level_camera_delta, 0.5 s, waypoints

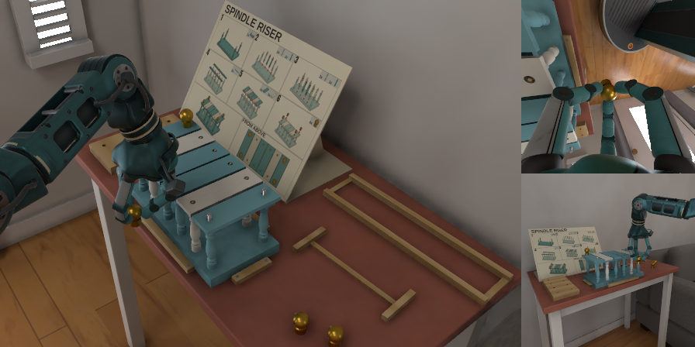R -200 625 692, -26 96 -4, -96 -26 -13, 22, tips 0 -18 152, 18 10 152, -17 10 152. Base. Camera 763, 1 62 78, 100 -1 0

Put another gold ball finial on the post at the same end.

R482461619500425500486t500509495i490490494m510493495 B500500500
